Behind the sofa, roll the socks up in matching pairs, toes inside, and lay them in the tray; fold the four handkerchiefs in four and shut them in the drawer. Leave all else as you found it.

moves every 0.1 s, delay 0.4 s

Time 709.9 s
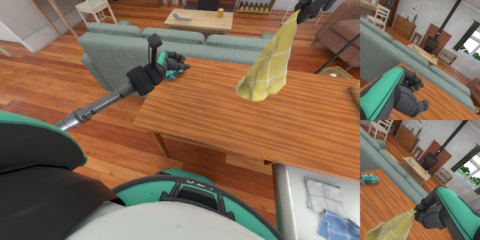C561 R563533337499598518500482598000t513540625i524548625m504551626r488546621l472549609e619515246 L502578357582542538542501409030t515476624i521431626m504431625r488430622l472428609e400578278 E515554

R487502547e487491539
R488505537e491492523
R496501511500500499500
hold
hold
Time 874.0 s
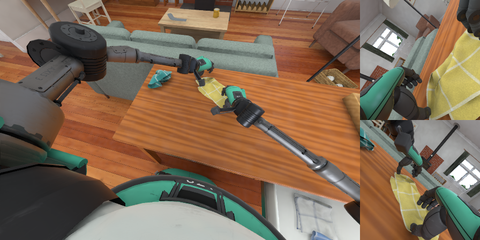C561 R550619341501592539504461592045t515516624i521577626m504577626r488578622l473580610e605581234 L530620388510591539418529452060t514491624i521416625m504416625r487415622l472413609e443542316 E515554

R502502499t501498501 L500503498
R504502497 L500503495
R505501496 L500503493t504502500
R506501496t499496500 L500502492t505503500
R505501497 L500502492
R505502497t498495500 L500502493t505504500
R505501496 L500503493
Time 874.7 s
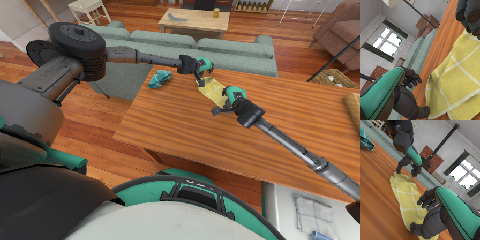C561 R551619341501592539504461592044t516518625i521577626m504577626r488578622l473580610e605581234 L530620387509591539417529452058t513489624i521416625m504416625r487415622l472413609e443543316 E515554

R506501496 L500503492t505505500e496501499
R506501497t498496500 L500503492t505505501
R506502497t498496500 L500502492t505506501
R506502497 L500503493500500500500
R507501497 L500503492
